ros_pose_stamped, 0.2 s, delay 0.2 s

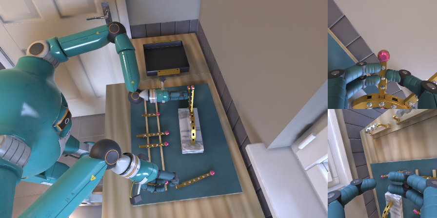R 558 -349 211, 62 -15 -77, -76 12 -64, 18, tips 0 -18 130, 12 17 130, -12 17 130. L 694 54 136, 100 -3 -4, 2 -60 80, 7, tips 0 13 130, 12 -10 131, -12 -11 131. Base. Camera 538 -531 853, 4 59 -81, 100 -10 -2
right_pose: {position: {x: 0.5583, y: -0.3491, z: 0.2108}, orientation: {x: -0.604, y: 0.720, z: -0.275, w: 0.202}}
right_gripper: {position: 0.0184}
right_thumb: {thumb_x: 0.0000, thumb_y: -0.0184, thumb_z: 0.1300}
right_index: {index_x: 0.0115, index_y: 0.0173, index_z: 0.1305}
right_middle: {middle_x: -0.0115, middle_y: 0.0168, middle_z: 0.1303}
left_pose: {position: {x: 0.6944, y: 0.0535, z: 0.1359}, orientation: {x: 0.649, y: 0.315, z: 0.615, w: 0.318}}
left_gripper: {position: 0.0068}
left_thumb: {thumb_x: 0.0000, thumb_y: 0.0132, thumb_z: 0.1297}
left_index: {index_x: 0.0115, index_y: -0.0103, index_z: 0.1307}
left_middle: {middle_x: -0.0115, middle_y: -0.0110, middle_z: 0.1308}
base: {forward: 0.0000, left: 0.0000, turn_left: 0.000}

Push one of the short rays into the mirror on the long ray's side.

right_pose: {position: {x: 0.5583, y: -0.3492, z: 0.2107}, orientation: {x: -0.604, y: 0.720, z: -0.275, w: 0.202}}
right_gripper: {position: 0.0185}
right_index: {index_x: 0.0115, index_y: 0.0174, index_z: 0.1304}
right_middle: {middle_x: -0.0115, middle_y: 0.0169, middle_z: 0.1302}
left_pose: {position: {x: 0.6938, y: 0.0414, z: 0.1272}, orientation: {x: 0.649, y: 0.315, z: 0.615, w: 0.319}}
left_gripper: {position: 0.0000}
left_thumb: {thumb_x: 0.0000, thumb_y: 0.0072, thumb_z: 0.1267}
left_index: {index_x: 0.0115, index_y: -0.0053, index_z: 0.1278}
left_middle: {middle_x: -0.0115, middle_y: -0.0060, middle_z: 0.1278}
base: {forward: 0.0000, left: 0.0001, turn_left: 0.000}
